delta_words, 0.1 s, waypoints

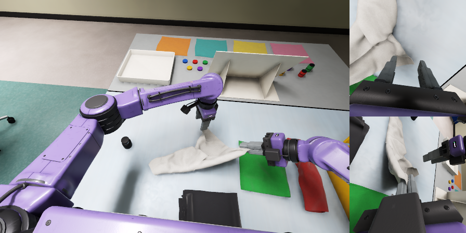R 251 517 234, -69 63 36, -28 -68 68, 6. L 116 559 371, 0 100 -1, -25 1 97, 51. Base. Head 6 54. Camera 683, 0 81 58, 100 0 0

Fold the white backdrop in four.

R up 1 tipaway 0 close 6 L right 50 down 40 away 14 tipaway 1 B500500500 E500503
